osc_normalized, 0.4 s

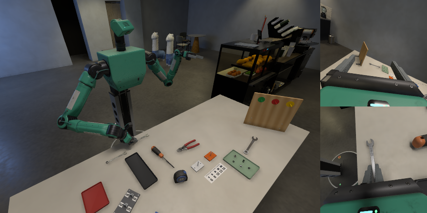R 460 -215 16, 6 64 -77, 100 -10 0, 9. L 421 514 456, 100 4 -7, 6 -97 23, 110. Base. Camera 1152 -581 785, -63 56 -54, 67 74 -2

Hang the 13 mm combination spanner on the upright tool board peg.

[0.002, -0.031, 0.209, -0.001, 0.002, -0.028, 1.00, 0.000, 0.000, 0.000, 0.000, 0.000, 0.000, -1.00, 0.000, 0.000, 0.000]
